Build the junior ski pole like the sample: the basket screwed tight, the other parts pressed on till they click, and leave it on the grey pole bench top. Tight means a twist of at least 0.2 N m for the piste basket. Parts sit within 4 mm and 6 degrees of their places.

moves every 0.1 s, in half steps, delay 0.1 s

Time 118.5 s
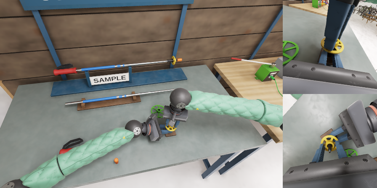C548 R547681358500600500400500507036e671638338 L549691358591534521522500403017e398667272

R501496498500382500500
R501496498499390502500
R503498499499428502500
R504498497502470501500
hold
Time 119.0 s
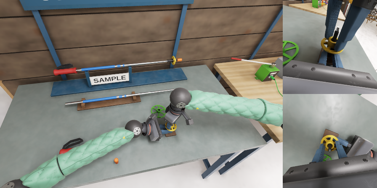C548 R547681358499600499435499424036e671636338 L549691358591534521522500403017e398667272

R501496498500500500464
R501496498
hold
hold
hold
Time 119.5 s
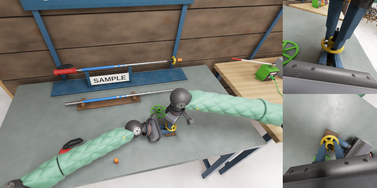C548 R547681358500600499437499423026e671636338 L549691358591535521522500403017e398667272

hold
R501496498500508500500
R501496498500548500500
R501498498500590500500
R503498499500614500500
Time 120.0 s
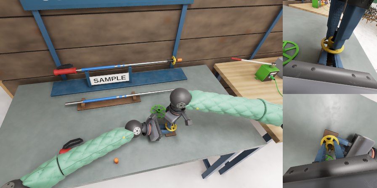C548 R547681358500600499421499438026e671637338 L549691358592534521522500402017e398667272

R503498499500616500500
R501498498500618500500
R502498496500618500500
R502498496500618500500
R501498498500618500500
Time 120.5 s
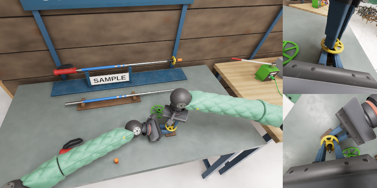C548 R547681358499600500407499536026e671638338 L549691358592534521522500403017e398667272

R501498498498620499500
R501498498498618499500
R501498498500620500500
R501498498500618500500
R501498498500616500500
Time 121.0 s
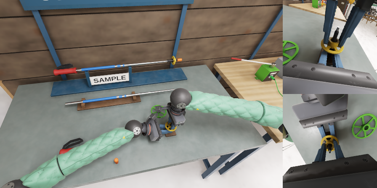C548 R547681358499600500485500599026e671641337 L549691358592534521522500403017e398667272

R501498498500616500500
R501498498500618500500e487526500
R501498498498618499500
R501498498498620499500
R501498498500618500500
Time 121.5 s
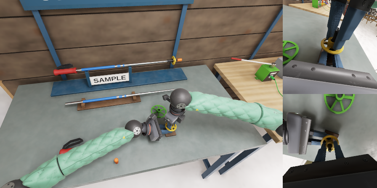C548 R547681358500600500578500563026e670645337 L549691358592534521522500403017e398667272

R501498498500618500500
R501498498500618500500
R501496498500620500500
R503496499500620500500
R503498499500618500500
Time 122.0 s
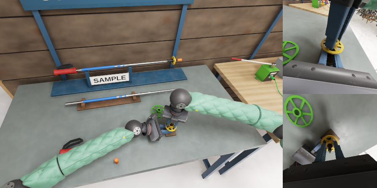C548 R547682358500600500596500474026e669649337 L549691358592534521522500403017e398667272

R503498499500612500500
R501496498500572500500
R501496498500530500500
hold
hold
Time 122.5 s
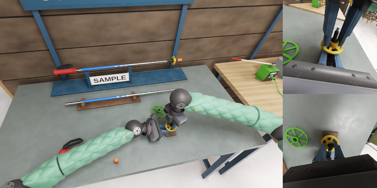C548 R547682358500600500554500416026e669652337 L549691358591535521522500403017e398667272

R503496499500500500510
hold
hold
hold
R501498498500492500500
R501498498500454500500
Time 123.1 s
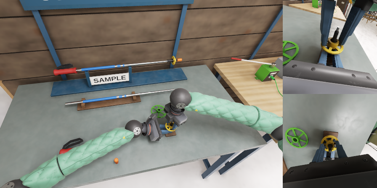C548 R547681358500600500554500416036e669652337 L549691358591534521522500403017e398667272

R501498498502412501500
R502496496502388501500
R502496496500386500500
R501496498500386500500
R501498498499384502500
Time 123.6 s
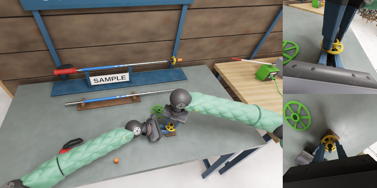C548 R547682358500600500593500462036e669648337 L549691358591534521522500403017e398667272

R503498499499384502500
R504498497502384501500
R504496497502384501500
R502496496500384500500
R501496498500382500500
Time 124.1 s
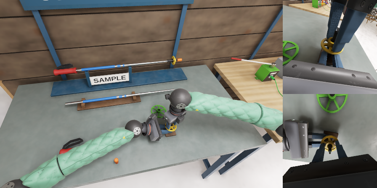C548 R547682358500600500581500559036e670645337 L549691358591534521522500403017e398667272

R501496498500382500500
R503498499502386501500
R503498499501382503500
R501498498499384502500
R501496498500384500500
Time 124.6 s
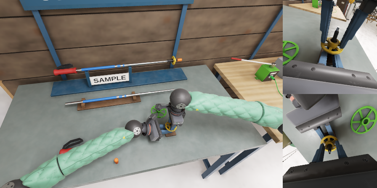C548 R547682358499600500481500598036e671641337 L549691358591534521522500403017e398667272

R501496498502386501500
R502496496502384501500
R504496497500384500500
R501498498500382500500
R501498498500384500500
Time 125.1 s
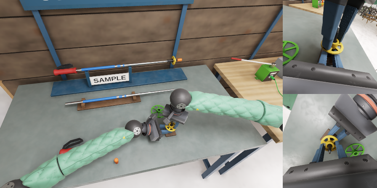C548 R547682358500600500406500534036e671639338 L549691358591534521522500403017e398667272

R502498496500394500500
R502496496500432500500
R501496498500472500500
hold
R503498499502500501464
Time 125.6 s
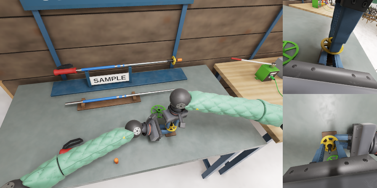C548 R547682358500600499407500463036e671637338 L549691358591534521522500403017e398667272

hold
hold
hold
hold
hold
